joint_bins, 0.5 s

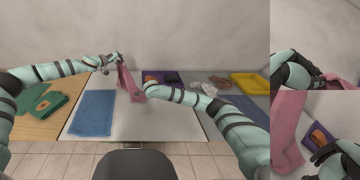R joints 57 36 -61 107 60 -110 117, 501 -86 942, 5 -1 -100, 99 -15 5, 30, tips 13 18 105, 18 61 105, 3 61 105. L joints 79 58 -79 89 -1 -4 94, 637 87 1116, 49 -46 -74, -53 52 -67, 0, tips 13 -32 105, 18 -45 106, 3 -45 106. Torso joints 310. Base. Head 0 45. Camera 107 0 1436, 66 0 -75, 0 -100 0

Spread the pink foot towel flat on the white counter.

134 94 117 86 109 152 112 90 128 129 128 128 128 128 128 127 128 128 128 128 128 128 128 128 0 128 128 128 128 128 128 128 128 128 128 128 128 128 128 128
